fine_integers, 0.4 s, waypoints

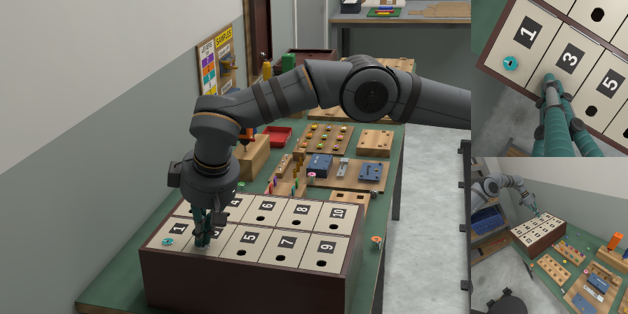R 718 229 153, 27 -25 -93, -30 -94 17, 2. Base. Camera 315 1107 755, 31 -85 -41, -95 -32 -6
71792,22885,15304,28629,-3975,4593,241,0,0,0

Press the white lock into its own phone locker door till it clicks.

71776,22728,14953,28629,-3887,4219,357,-1,-1,1
